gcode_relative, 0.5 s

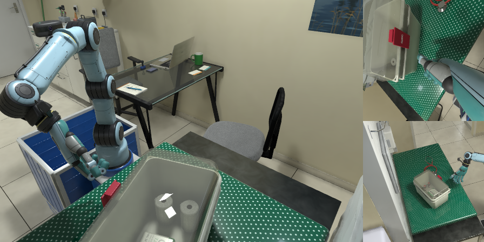R 684 -239 1108, 41 85 -33, 35 -48 -81, 0, tips 77 114 95, 27 96 125, 6 100 132, -16 93 126, -38 81 108. Camera 1209 -517 1553, -56 63 -54, 75 66 -2

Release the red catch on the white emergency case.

G91 G1 X86.1 Y-70.1 Z-11.0 A13.2 B12.8 C-11.2 S0.0
